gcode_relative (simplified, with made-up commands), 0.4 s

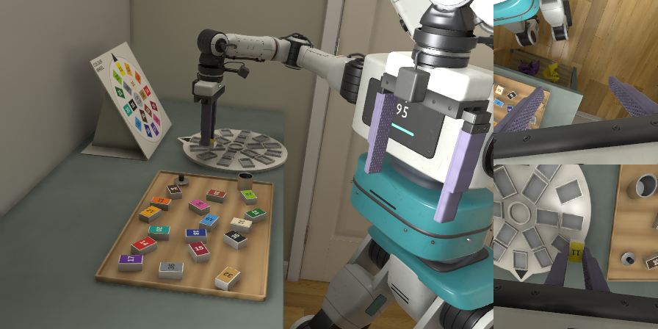R 343 -477 80, 0 0 -100, 60 80 1, 26. L 319 222 285, 0 0 -100, 0 100 0, 128. Base. Camera 760 633 551, -40 -82 -41, -91 40 8

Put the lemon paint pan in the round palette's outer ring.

T1 G91 G1 X-17.1 Y-93.6 Z-1.0 A-0.2 B-0.1 C-0.5 S22.0
